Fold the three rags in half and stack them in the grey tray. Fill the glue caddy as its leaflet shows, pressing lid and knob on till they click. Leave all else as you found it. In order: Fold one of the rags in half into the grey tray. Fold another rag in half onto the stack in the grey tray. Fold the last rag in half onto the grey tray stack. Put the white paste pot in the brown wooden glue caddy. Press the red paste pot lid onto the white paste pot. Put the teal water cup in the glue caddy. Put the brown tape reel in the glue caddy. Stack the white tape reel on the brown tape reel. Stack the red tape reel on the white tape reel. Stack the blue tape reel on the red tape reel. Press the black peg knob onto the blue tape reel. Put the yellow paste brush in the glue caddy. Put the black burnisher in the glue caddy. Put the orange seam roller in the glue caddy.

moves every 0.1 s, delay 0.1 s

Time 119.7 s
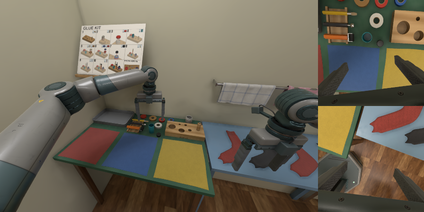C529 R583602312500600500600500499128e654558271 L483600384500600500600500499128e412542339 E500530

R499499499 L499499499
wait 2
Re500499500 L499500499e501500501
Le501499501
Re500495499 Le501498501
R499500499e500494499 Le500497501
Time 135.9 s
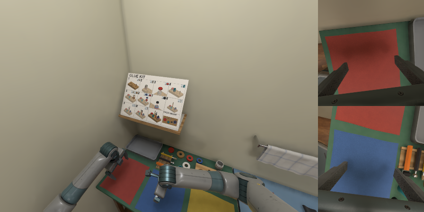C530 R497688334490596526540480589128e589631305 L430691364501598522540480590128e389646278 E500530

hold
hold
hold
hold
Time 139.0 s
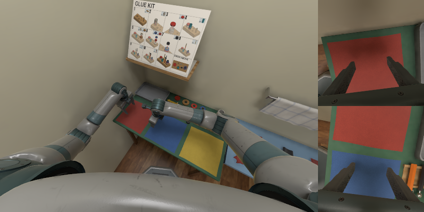C554 R487686349494598519548487587087e572624310 L435687378501599515548487587087e393636295 E506554

R457511523495500500490 L487508507495500501490
R460511522495500500500 L488509506495500501500
R464512519495500500495 L489509505496500501495
R475514513496500501500 L492512504497500502500
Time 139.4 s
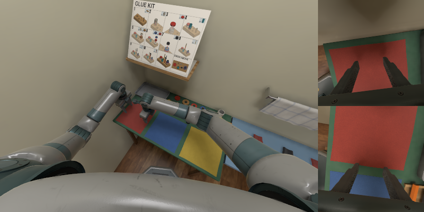C554 R472690357494599512548493587066e553621314 L431691380499600509548492587066e393634299 E506554

R486515507497500501496 L496515501497500502496
R495517502498500502500 L499517500497500502500
R499517500498500502500 L500516500497500502500
R501516499498501502500 L501514500
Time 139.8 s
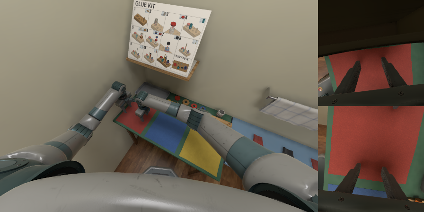C554 R466696361494600507548497588057e543620314 L429696381497600505548497588057e395634301 E506554

R501512499 L501511499
L501507498499500501500
R500502499500500500497 L500502498500500501497
R501499499500500500497
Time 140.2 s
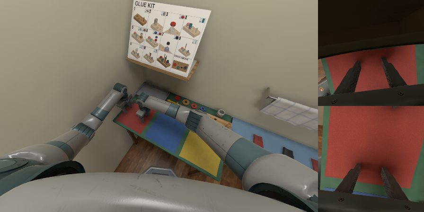C554 R465701361492600504549500587057e542621313 L428701382496600503548500588057e397634301 E506554

R501499499 L500499499500500500500
hold
hold
hold
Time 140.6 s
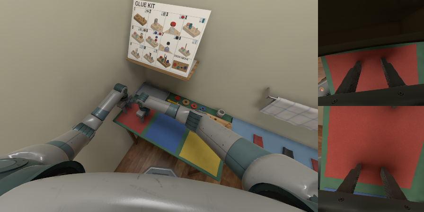C554 R465701361492600504549500587054e542621313 L428701382495600503548500588054e397634302 E506554

L501498499
hold
L502498499
L502498499
L502498499
hold
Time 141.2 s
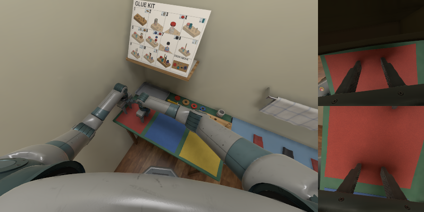C554 R465701361492600504549500587054e542621313 L429701382495600502548500588054e397634302 E506554

L501498499
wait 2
R501501498 L501501499
R501503498 L501503499
R501504497 L501504499
R501504498 L501504499
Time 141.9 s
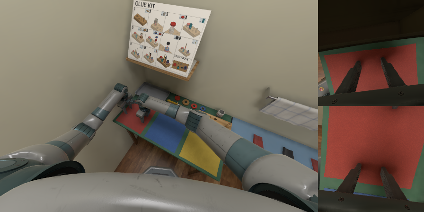C554 R465701361492600504549500587054e542621313 L429702382496600502548500588054e398635302 E506554

hold
L501502499
hold
hold
R501502498500499500496 L501501499500500500496
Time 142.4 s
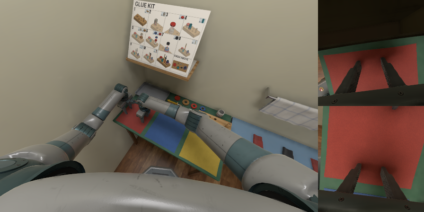C554 R465702362492600505549500587054e541621313 L429702382496600502548500588054e398635302 E506554

R501501498500499500490 L501500499500500500490
hold
hold
hold
R501501498500500500494 L501500499500500501494
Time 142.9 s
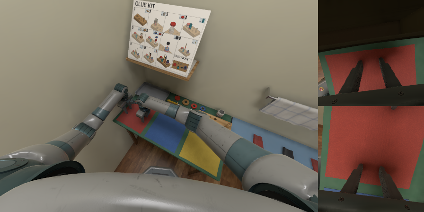C554 R465701361492600504548500588044e542621313 L429702382496600502548500588044e398635302 E506554

hold
hold
hold
R501501498500500500495 L501500498500500500495
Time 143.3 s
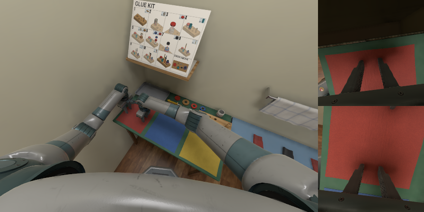C554 R465701361492600504548500588038e542621313 L429702382495600502548500588038e398635302 E506554

hold
R502501499500500500497
hold
hold
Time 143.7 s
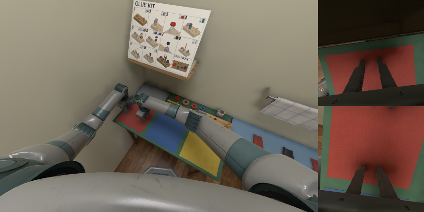C554 R465701361492600504548500588031e542621313 L429702382495600503548500588033e398635302 E506554

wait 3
R501501499500500500503
hold
hold
R501501499500500500497
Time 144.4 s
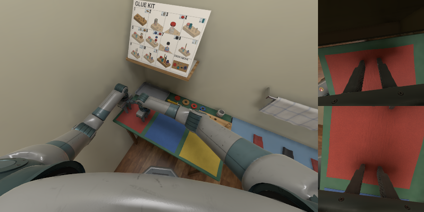C554 R465702361492600504548500588034e542621313 L429702382495600503548500588033e398635302 E506554

hold
hold
hold
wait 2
R501501499500500501503
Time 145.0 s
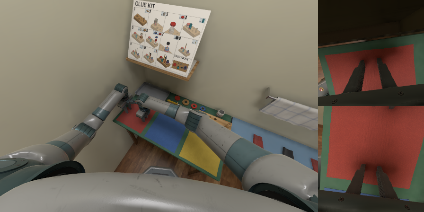C554 R465702361493600504548500588031e541621313 L429702382495600503548500588033e398635302 E506554

hold
R502501499500500500497
hold
R501501498500500500500
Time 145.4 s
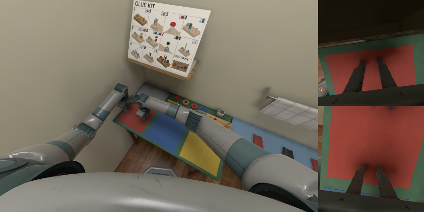C554 R465701361492600504548500588031e542621313 L429702382495600503548500588033e398635302 E506554

hold
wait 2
R501501498500500500503
hold
hold
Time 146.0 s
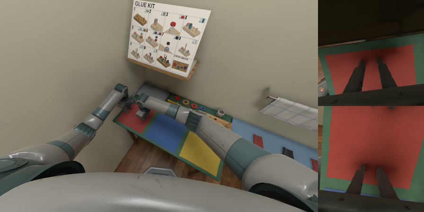C554 R465701361492600504548500588032e542621313 L429702382495600503548500588033e398635302 E506554

R501501499500500500497
hold
hold
hold
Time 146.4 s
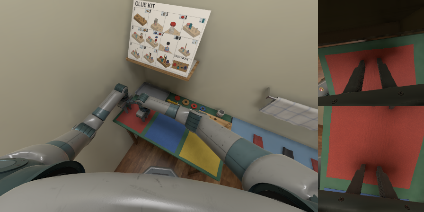C554 R465702361492600504548500588031e542621313 L429702382495600503548500588033e398635302 E506554

hold
hold
R501501499500500500503
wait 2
R501501499500500500497
hold
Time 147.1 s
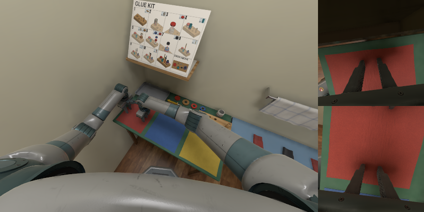C554 R465702361493600504548500588034e541621313 L429702382495600503548500588033e398635302 E506554

hold
hold
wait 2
R501500498500500501503
hold
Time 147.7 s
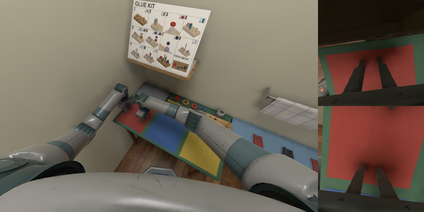C554 R465702361493600504548500588033e541621313 L429702382495600503548500588033e398635302 E506554

R501501499500500501497
R502501499500500500500
hold
hold
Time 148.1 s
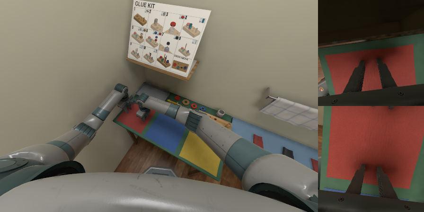C554 R465701361492600504548500588031e542622313 L429702382495600503548500588033e398635302 E506554

hold
R501501498500500500497 L500500499500500500494
R501501498500500500497
R501501498500500500497
hold
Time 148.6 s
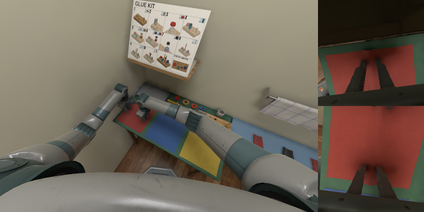C554 R465701361492600504548500588028e542622313 L429702382495600503548500588028e398635302 E506554

R501501499500500500496 L500500499500500500495
hold
L500500499500500500497
hold
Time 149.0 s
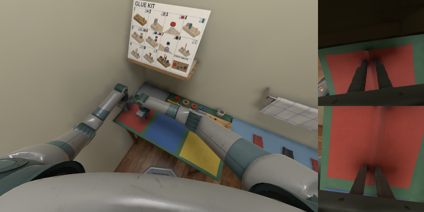C554 R465702361492600504548500588022e542622313 L429702382496600503548500588023e398635302 E506554

R501501499500500500495 L501500499500500501497
hold
R501501499500500500497 L501500499500500501497
L500500499500500500500
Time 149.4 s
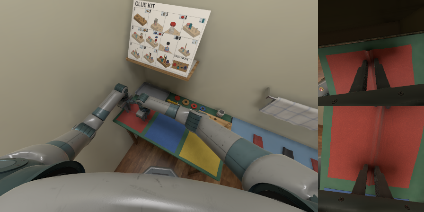C554 R465702361492600504548500588017e542621313 L429702382495600502548500588017e398635302 E506554

R501501498500500500496 L500500499500500500497
hold
L500500499500500500497
hold
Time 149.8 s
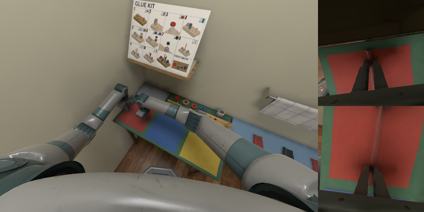C554 R465701361492600505548500587011e542621313 L429702382495600502548500588012e398635302 E506554

R501501498500500500496 L500500499500500500497
hold
R502501498499500500495
Re499497503
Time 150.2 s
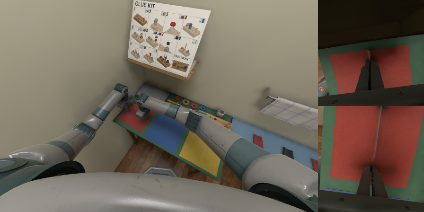C554 R465701361492600505548499587005e542622313 L429702382496600502548500588003e398635302 E506554

hold
hold
R502501498500500500500
hold
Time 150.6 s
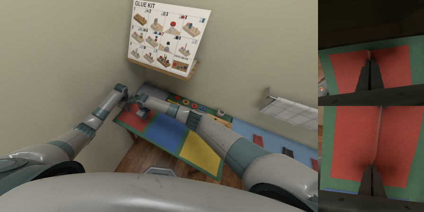C554 R465701361492600504548500588002e542621313 L429702382496600502548500588003e398635302 E506554

hold
hold
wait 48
R502499498 L500497499501500500500
R502496499501500499500 L500494499
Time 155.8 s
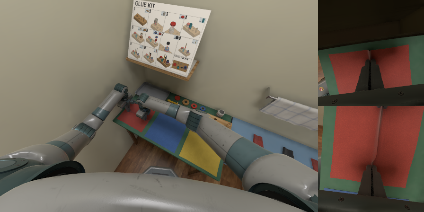C554 R465701361492600505548500588002e542621313 L429702382496600502548500588003e398635302 E506554

R502490499502500498500 L500489499503500499500
R502484500503500498500 L500483500504500499500
R502479499504500498500 L501478500505500498500e489496497
R502476500505500497500 L501475500505500498500
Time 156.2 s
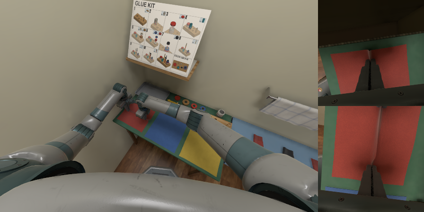C554 R466698361493600507548497587002e543620313 L429698381497600506548497588002e396635300 E506554

R503474501506500496500 L501473501506500497500
R503472503507500495500 L501472502507500496500
R504471503509500495500 L502470503509500495500
R504470504510500494500 L504469504510500495500
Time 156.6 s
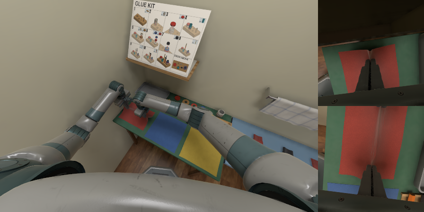C554 R466689362498599515548488587002e545618315 L429689382501599513548488587002e392634298 E506554

R505469505512500494500 L504467506512500494500
R505468507512500493500 L505467507513500493500
R506468508512500493500 L506468509513500493500
R507469511512500493500 L507470511513500493500
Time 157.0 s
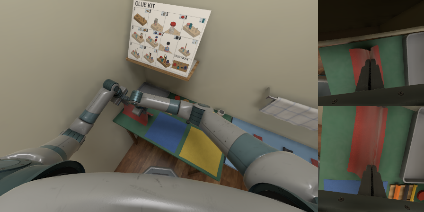C554 R467679364505596528546473584002e545615318 L431679384509596526547473584002e387634294 E506554

R509472514512500493500 L508472515512500494500
R511475517512500493500 L510474518512500494500
R513476521512500493500e499483510 L513476521512500494500
R515479522512500493500e500484510 L514478522512500494500
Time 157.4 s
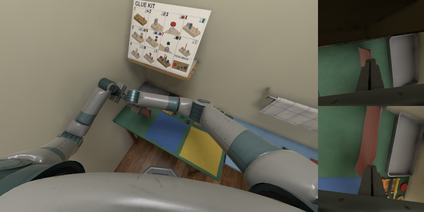C554 R470670369512590541544458579002e545611321 L434670390516591539544458579002e386635292 E506554

R514481522511500494500 L513481522511500495500
R512484519509501495500 L511483519509500495500
R510486514507501496500 L509487514507500496500
R507490509 L507490510505500497500
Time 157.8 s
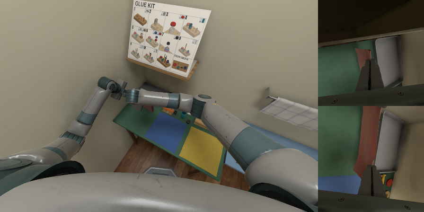C554 R474664376518584551541447574002e545606324 L437664397521585549541447574002e387636292 E506554

R504494504503500499500 L504494505
hold
hold
hold
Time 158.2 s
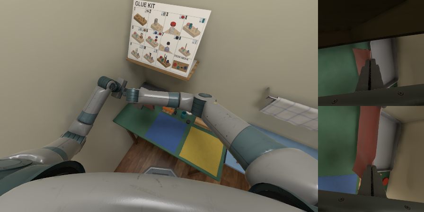C554 R476662379519582554540443572002e546604325 L439662399523582552540443572002e388636292 E506554

hold
hold
hold
hold
